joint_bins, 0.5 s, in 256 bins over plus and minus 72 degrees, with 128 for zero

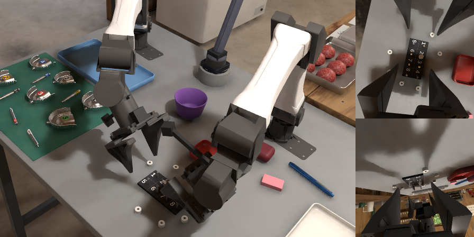R joints 44 59 41 47 57 -39, 441 160 43, -5 70 -71, -100 -5 2, 75. L joints -13 25 97 60 64 81, 436 269 60, 8 -43 -90, -100 -8 -5, 75. Camera 881 644 715, -58 -51 -64, -71 70 9

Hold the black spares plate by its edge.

128 129 130 123 128 129 255 128 128 128 128 128 128 255
